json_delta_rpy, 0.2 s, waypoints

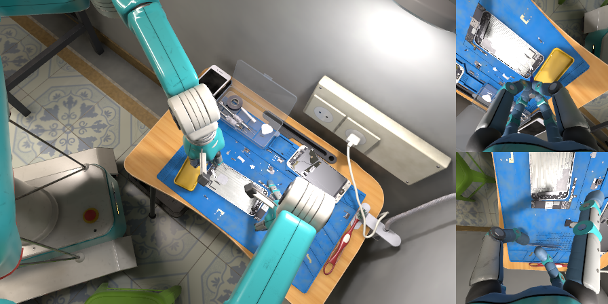R 640 -271 80, 0 0 -100, 99 -14 0, 16, tips 0 -15 111, 93 0 111, 0 14 111, -95 0 110. L 539 -81 93, 9 -5 -99, -85 -52 -5, 3, tips 0 9 123, 8 0 123, 0 -8 123, -9 0 123. Base. Camera 474 -329 785, 15 33 -93, 95 -30 5

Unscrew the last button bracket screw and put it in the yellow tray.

{"right": {"position": {"x": 0.1, "y": -0.1, "z": -0.1}, "grip": 0.13, "index": {"index_x": 3.1, "index_y": 0.0, "index_z": -3.7}, "middle": {"middle_x": 0.0, "middle_y": 0.3, "middle_z": 0.2}, "ring": {"ring_x": -1.4, "ring_y": 0.0, "ring_z": -1.3}}, "left": {"position": {"x": -2.2, "y": 0.7, "z": -1.5}, "rotation": {"roll": -2.2, "pitch": 2.5, "yaw": 30.5}, "grip": 0.00, "thumb": {"thumb_x": 0.0, "thumb_y": -10.0, "thumb_z": -6.3}, "index": {"index_x": -15.7, "index_y": 3.0, "index_z": -9.6}, "middle": {"middle_x": 1.0, "middle_y": 16.0, "middle_z": -10.0}, "ring": {"ring_x": 17.9, "ring_y": 3.0, "ring_z": -10.9}}}
